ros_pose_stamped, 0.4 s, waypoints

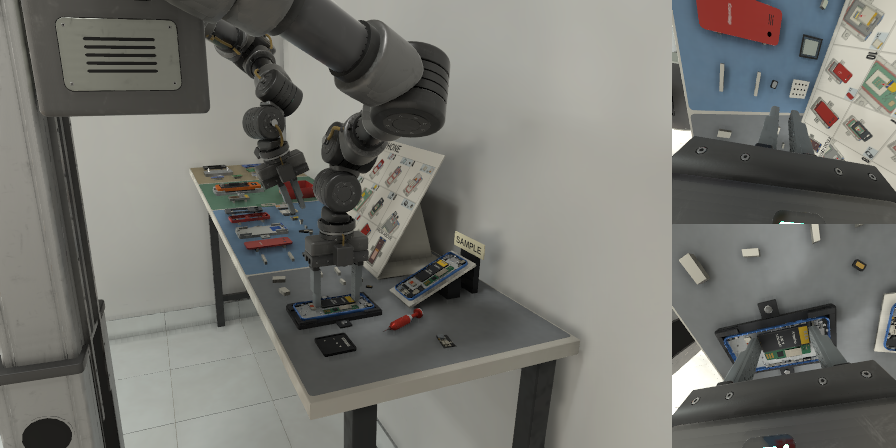R 352 60 25, -1 -1 -100, 100 7 -1, 68. L 338 348 133, 34 5 -94, 94 6 34, 15. Base. Camera 106 -773 430, 27 92 -29, 96 -28 0
right_pose: {position: {x: 0.3517, y: 0.0601, z: 0.0246}, orientation: {x: -0.681, y: -0.732, z: 0.007, w: 0.000}}
right_gripper: {position: 0.0677}
left_pose: {position: {x: 0.3384, y: 0.3482, z: 0.1333}, orientation: {x: 0.673, y: 0.719, z: 0.138, w: 0.108}}
left_gripper: {position: 0.0149}
base: {forward: 0.0000, left: 0.0000, turn_left: 0.000}

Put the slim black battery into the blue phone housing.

right_pose: {position: {x: 0.3520, y: 0.0601, z: 0.0241}, orientation: {x: -0.681, y: -0.732, z: 0.010, w: 0.003}}
right_gripper: {position: 0.0827}
left_pose: {position: {x: 0.3384, y: 0.3481, z: 0.1333}, orientation: {x: 0.673, y: 0.719, z: 0.138, w: 0.108}}
